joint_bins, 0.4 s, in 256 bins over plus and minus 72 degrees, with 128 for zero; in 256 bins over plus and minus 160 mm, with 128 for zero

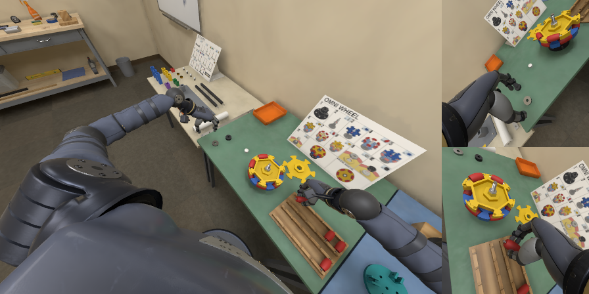R joints 37 55 -64 125 38 -69 50, 415 -166 940, -18 2 -98, 94 30 -17, 19, tips 15 29 124, 24 63 126, 6 63 125, -10 42 56, -22 42 51. L joints 27 61 -32 96 83 -58 -32, 518 329 978, 0 -1 -100, -68 73 -1, 61, tips 15 -9 125, 24 -85 126, 6 -85 126, -10 -40 66, -21 -39 59. Torso joints 819. Base. Camera 114 34 1520, 51 28 -81, 47 -88 0

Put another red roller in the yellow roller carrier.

138 101 131 110 126 100 149 11 128 128 128 128 128 128 128 128 128 128 128 128 128 128 128 128 128 128 128 128 128 128 162 128 128 128 128 128 128 128 128 128 128 128 128 128 128 128 128 128 128 128
